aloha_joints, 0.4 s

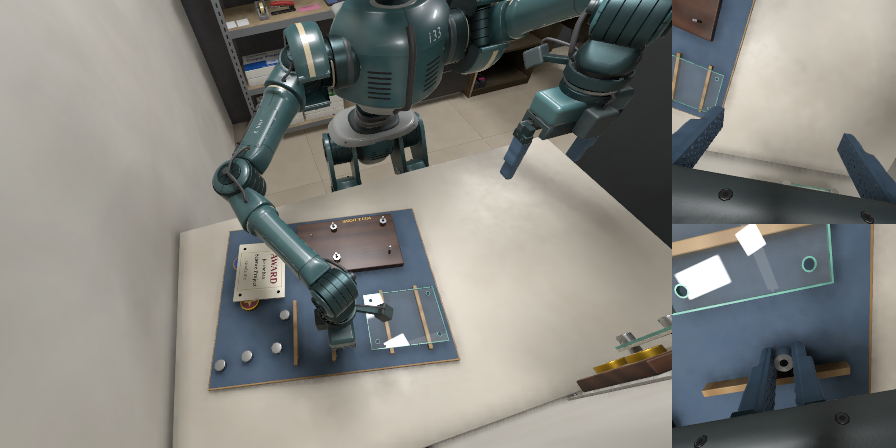R joints 69 41 -74 71 -106 87 -54, 556 -295 21, 0 0 -100, 99 -14 0, 16. L joints 123 20 -102 78 -60 97 -124, 482 81 325, 0 0 -100, 0 100 0, 110. Torso joints 357. Base. Camera 756 -308 685, -58 9 -81, 26 96 -8
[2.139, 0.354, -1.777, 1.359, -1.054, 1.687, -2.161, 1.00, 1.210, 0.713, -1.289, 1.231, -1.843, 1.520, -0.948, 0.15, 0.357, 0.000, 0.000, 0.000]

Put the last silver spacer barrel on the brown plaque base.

[2.140, 0.356, -1.776, 1.361, -1.053, 1.687, -2.160, 1.00, 1.235, 0.722, -1.281, 1.254, -1.833, 1.551, -0.937, 0.00, 0.357, 0.000, 0.000, 0.000]
